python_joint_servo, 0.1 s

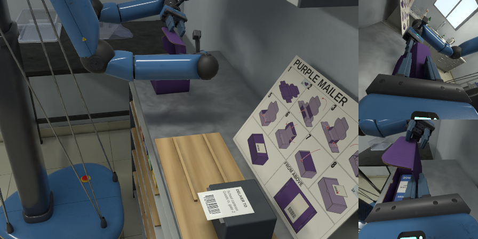R joints 9 12 79 74 -101 79, 492 -64 123, -5 96 -27, 99 9 14, 8. L joints 5 11 87 82 -101 123, 486 36 187, -8 -98 -17, -90 0 44, 35. Torso joints 750. Base. Camera 170 -1210 637, 22 81 -55, 97 -24 4
right.servo_j([0.148, 0.203, 1.379, 1.296, -1.763, 1.384])
right.gripper.move(0.008)
left.servo_j([0.093, 0.199, 1.518, 1.423, -1.767, 2.154])
left.gripper.move(0.035)
torso.move(0.750)
base.move(0.000, 0.000, 0.000)

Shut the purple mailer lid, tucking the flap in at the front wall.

right.servo_j([0.150, 0.204, 1.382, 1.299, -1.758, 1.404])
right.gripper.move(0.000)
left.servo_j([0.090, 0.204, 1.458, 1.401, -1.760, 2.096])
left.gripper.move(0.034)
